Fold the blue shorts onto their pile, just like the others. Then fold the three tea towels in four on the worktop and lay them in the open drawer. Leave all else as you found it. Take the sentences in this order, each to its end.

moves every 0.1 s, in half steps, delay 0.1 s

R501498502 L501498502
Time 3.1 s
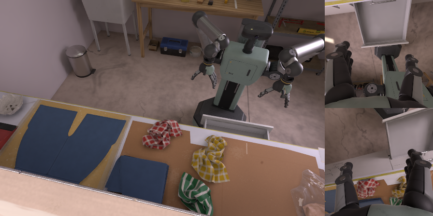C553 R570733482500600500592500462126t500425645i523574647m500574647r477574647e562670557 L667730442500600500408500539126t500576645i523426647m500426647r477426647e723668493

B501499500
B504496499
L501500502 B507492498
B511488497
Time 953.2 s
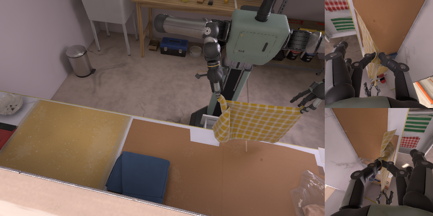C553 R573692416524585454520542589000t500498644i523578645m500509647r477577645e502643498 L670692394458585469480458411000t500508645i523423645m500492648r477423645e763649449

R504496520506502507500e510474497 L508496519509500502500
R505496526509502508500e513468496 L509496524509502502500
R504496528509504508500e516462499 L510498526511502503500
R505496532511506509500e520456498 L511498530514502504500
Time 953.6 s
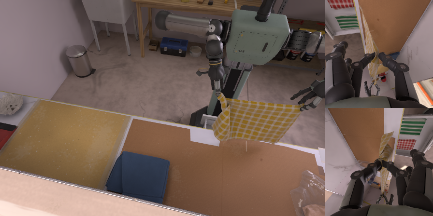C553 R573691420520589458520539590000t500498644i523578645m500509647r477577645e505638498 L671691398456586475480463409000t500508645i523423645m500492648r477423645e764649451

R506498536512506511500e524452497 L512496534514502504500
R507498540512504513500e527452498 L513498536514502504500
R508500541512504513500e527452500 L513502538512502505500
R507510544508504512500e524458503 L512512542509502504500
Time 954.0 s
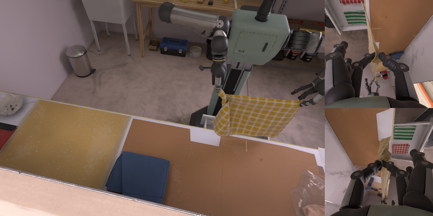C553 R575691427511593465520533592000t500497644i523578645m500509647r477577645e509628499 L673691404453587484479472406000t500508645i523423645m500492648r477423645e767651454

R507522546505504511500e522464504 L511522545509502504500
R506532540505504511500e524468497 L509530539509502502500
R504536528505504511500e528478481 L508536527507502502500
R503542516505504511500e525488470 L505542515505502503500
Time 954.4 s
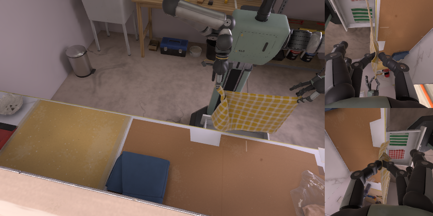C553 R576696436501595469521530593000t500497644i523578645m500509647r477577645e514619499 L676696413451587491479478405000t500508645i523423645m500492648r477423645e771655459

R502546508505504511500 L502546508505500503500
R501548504505502511500 L501548504
R500550506503502510500 L501550504502500501500
R500550506503504510500 L502550506502502501500
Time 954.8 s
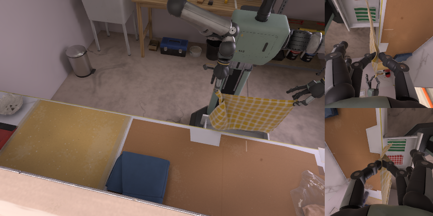C553 R577706438492596473521528594000t500497644i523578645m500509647r477578645e520618492 L677706415449586494479481404000t500508645i523423645m500492648r477423645e773660461

R499550504503504512500e537490456 L499548504503502503500
R499548502503502510500e545484462 L501548502
R500548500503502510500e540494459 L502548499499500502500
R499546498503502510500 L499546498497500503500
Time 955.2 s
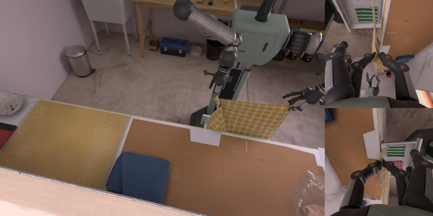C553 R576718438484596476521527594000t500497644i523578645m500509647r477577645e527616482 L677718415448585497478483404000t500508645i523423645m500492648r477423645e774663463

R497548497501502510500 L497546497
R496544493501504510500 L498544492499500502500
R496540493503504510500 L498540492497500503500
R496532495502502508500 L498532494t500485493m500523488
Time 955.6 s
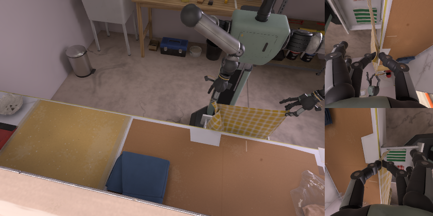C553 R576728437476594478521528594000t500497644i523578645m500509647r477578645e535620472 L677728414446584496478481404000t500508645i523423645m500492648r477423645e774666463

R497526497500500506500 L499524496t500483492m500526486
R495520497499500504500 L497518497498500501500t500487494m500521489
R496514499501502502500 L498512499
L498504501
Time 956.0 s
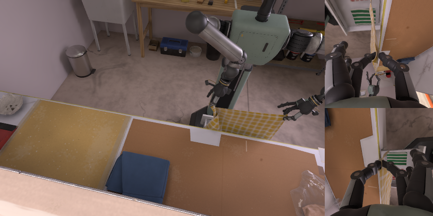C553 R576735435471593479521528594000t500497644i523578645m500509647r477578645e540624465 L677735412445583495478480405000t500508645i523423645m500492648r477423645e774667463

L499500502
R499498502
hold
hold
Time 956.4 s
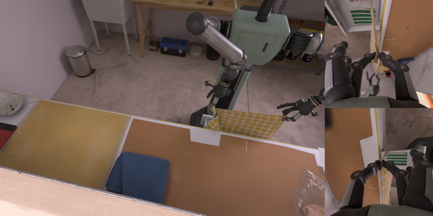C553 R576735435471593479521527594000t500497644i523578645m500509647r477578645e540624464 L676736412445583495478479405000t500508645i523423645m500492648r477423645e774667463

hold
R497500503
L499496502
hold
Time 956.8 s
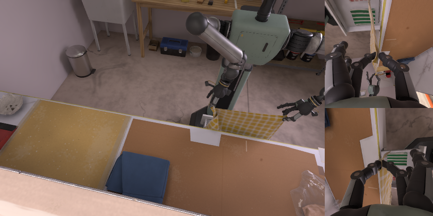C553 R575735435471593479521527594000t500497644i523578645m500509647r477578645e540624464 L677736412445583495478479405000t500508645i523423645m500492648r477423645e774667463

R497498503
hold
hold
hold
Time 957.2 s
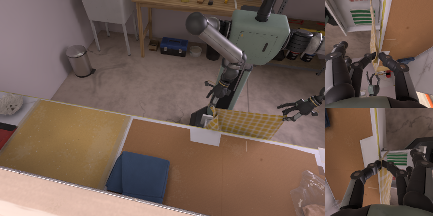C553 R575735435471593479521527594000t500497644i523578645m500509647r477578645e540624465 L676735412445583495478479405000t500508645i523423645m500492648r477423645e774667463

hold
hold
hold
hold
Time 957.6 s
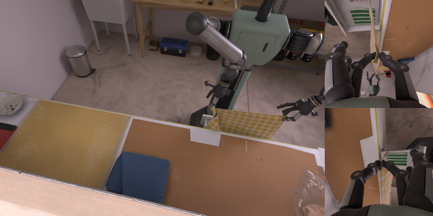C553 R575735435471593479521527594000t500497644i523578645m500509647r477578645e540624465 L676735412445583495478479405000t500508645i523423645m500492648r477423645e774667463

hold
hold
hold
hold
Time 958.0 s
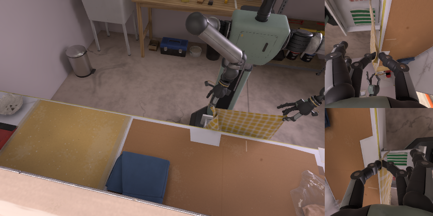C553 R575735435471593479521527594000t500497644i523578645m500509647r477578645e540624465 L676735412445583495478479405000t500508645i523423645m500492648r477423645e774667463

hold
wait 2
R498500499 L498500499
R496502493 L496500493
R494504487 L496502487
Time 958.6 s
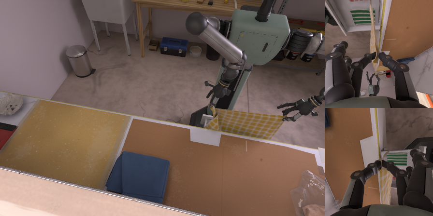C553 R575735434471593479521527594000t500497644i523578645m500509647r477578645e540624464 L676736411445583495478479405000t500508645i523423645m500492648r477423645e774667462

R492506481e505502494 L494504481
R491506478 L493506477
R490508474 L492506473
R489510468 L491508469499498498500
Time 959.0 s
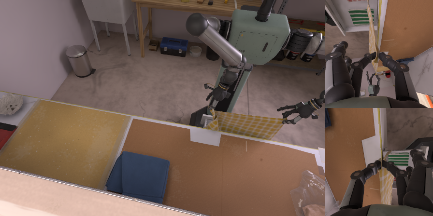C553 R574737430471593479521527594000t500497644i523578645m500509647r477578645e540625464 L675737407445583495478480405000t500508645i523423645m500492648r477423645e772667459

R487510464 L489508464e482492466
R487510462 L490508459499500498500e477490463
R486508460 L490508459e473492464
R488508460 L490508459498500499500
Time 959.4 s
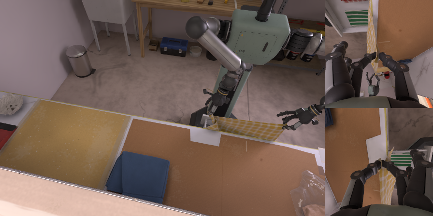C553 R572739422471594480521527594000t500497644i523578645m500509647r477578645e540628462 L673739398446584495478480404000t500508645i523423645m500492648r477423645e768665452

R488508460 L490506459497498497500t500485493m500523488
R488508460 L490506459
R488508460 L490506459t500487494m500521490
R488508460496498501500 L490506459499500498500
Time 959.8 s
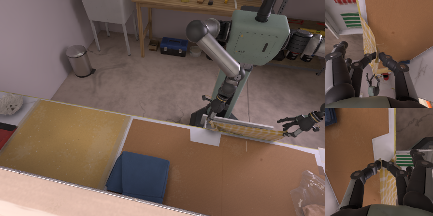C553 R570741412471594480522527594000t500497644i523578645m500509647r477578645e541631460 L671741389447585494479479405000t500508645i523423645m500492648r477423645e763665445

R488508458 L490506457497500497500
R488508458496500501500e495530485 L488506460
R486508460496500499500 L488506460498498499500t500485493m500523488
R486508460494500500500 L490506459498498499500t500483492m500526486
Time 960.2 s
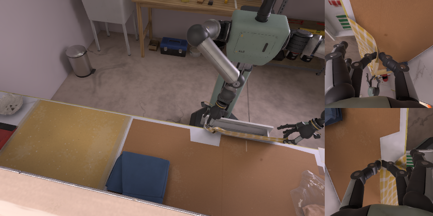C553 R568743402471593478521529593000t500498644i523578645m500509647r477578645e541635457 L669743379448585493478479405000t500508645i523423645m500492648r477423645e757664439

R488506460 L490506459496500499500t500487494m500521489
R490504459496500501500e503526489 L490504459496500499500t500484493m500525487
R488502458494500500500e497534488 L490502457497498497500t500482491m500528484
R486502458e499528490 L490500457497498497500t500487494m500521490
